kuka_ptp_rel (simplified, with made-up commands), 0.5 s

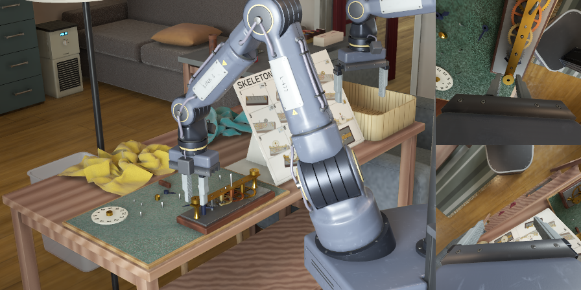R joints -34 26 -5 87 -16 77 35, 443 -42 1048, 0 0 -100, 0 100 0, 110. L joints -19 18 -60 114 0 43 94, 341 424 884, 0 0 -100, -73 -68 0, 31. Torso joints 471. Base. Camera -1151 777 1632, 89 -25 -37, -28 -96 -4

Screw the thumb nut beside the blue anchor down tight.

L: PTP_REL {A1 1.58, A2 -1.13, A3 2.40, A4 0.25, A5 -2.25, A6 -0.40, A7 -7.50}
L: GRIP(0.2)
